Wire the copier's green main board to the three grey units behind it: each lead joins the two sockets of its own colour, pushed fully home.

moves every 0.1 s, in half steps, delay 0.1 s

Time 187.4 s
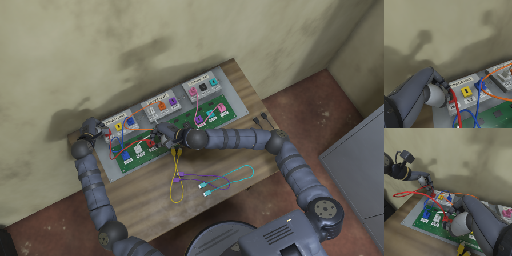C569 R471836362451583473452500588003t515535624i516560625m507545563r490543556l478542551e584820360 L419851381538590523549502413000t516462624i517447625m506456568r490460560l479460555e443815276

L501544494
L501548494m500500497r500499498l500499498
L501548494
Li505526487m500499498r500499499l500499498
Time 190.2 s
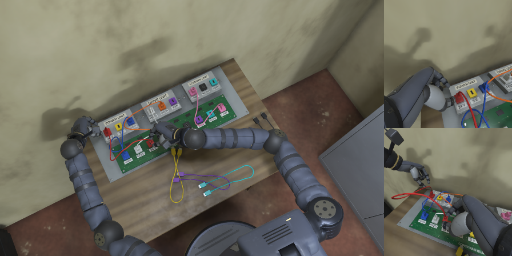C569 R470837364453585477452497588003t515535624i516560625m507545563r490543556l478542551e582819360 L413841378539589522549500413014t515473624i515433625m507456574r490459565l478460560e440809275

R494504508503500499500 L500408491502500496500
R496506509503500499500 L508416482502500496500
R494504508503500499500 L521434463504500495500e474492455
R492504508503500499500 L530456443e467508431
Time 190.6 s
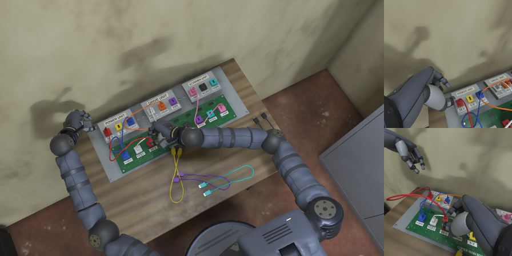C569 R469838366454586479453496588003t515535624i516560625m507545563r490543556l478542551e581819360 L414821376542588523549500413013t515473624i515433625m507456574r490460566l479461560e438801274

R492504508503500497500 L538484425502502496500e468522415
R494504508 L544504417501502494500
R493512510503502499500 L541522422501502494500
R492524512503502499500 L537534431502502495500
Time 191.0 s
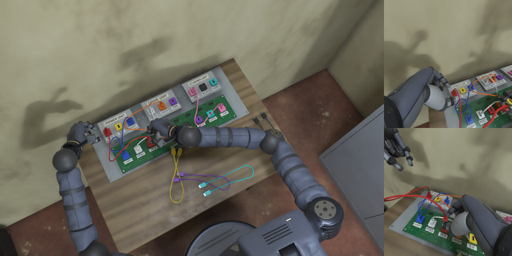C569 R467839368456587480452495588003t515535624i516560625m507545563r490543556l478542551e579818359 L422815361544586525549501413013t515473624i515433625m507456574r490460566l479461559e431805256

R495542511503500499500 L533548440502500495500
R495552511503500499500 L530558448501500494500
R494554508t504535483e500516491 L527556455
R496546505 L522548460502502496500
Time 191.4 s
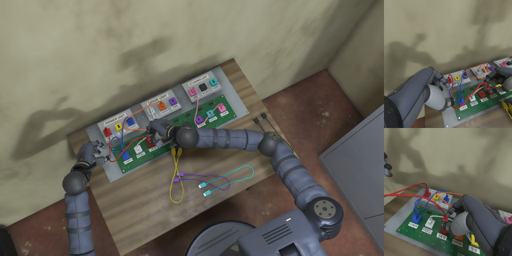C569 R466847371456588482453494588003t515535624i516560625m507545563r490543556l478542551e578821358 L429825348547584527549501413013t515473624i515433625m507456574r490460566l479461559e429811238

R499532502 L516534470
R502520501 L511522481501500498500
L506510492
R501504503
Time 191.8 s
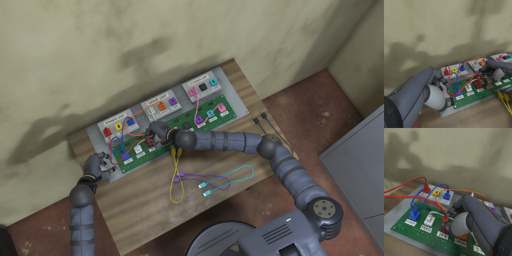C569 R465854371456588482453494588002t515535624i516560625m507545563r490543556l478542551e578824356 L433833341548583527548501412013t515473624i515433625m507456574r490460566l479461559e430812228

hold
hold
hold
hold
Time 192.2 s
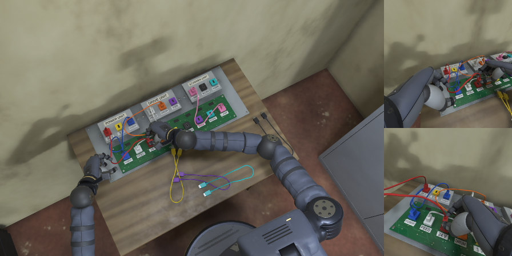C569 R465855372456588483453494588002t515535624i516560625m507545563r490543556l478542551e578824356 L433833340549583527548501412013t515473624i515433625m507456574r490460566l479461559e430812228

R504508500
R504516500
R504520502498502499500
R504520502
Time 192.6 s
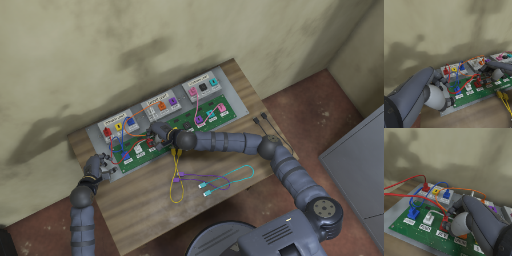C569 R465856372456588483453494588002t515535624i516560625m507545563r490543556l479542551e579824356 L433833340549583527548501412013t515473624i515433625m507456574r490460566l479461559e430812228

R504518500497500501500
R503518499
R503516499
R502516496
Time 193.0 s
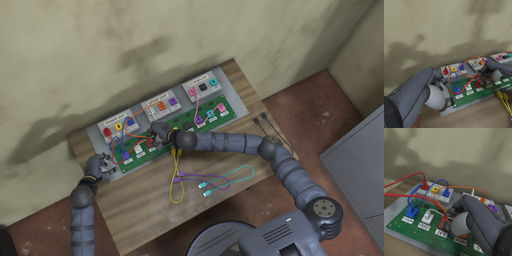C569 R466858372457588483453494588002t515535624i516560625m507545563r490543556l479542551e579825356 L433833340548583527548501412013t515473624i515433625m507456574r490460566l479461559e430812228

R502516496
R501516498
hold
hold
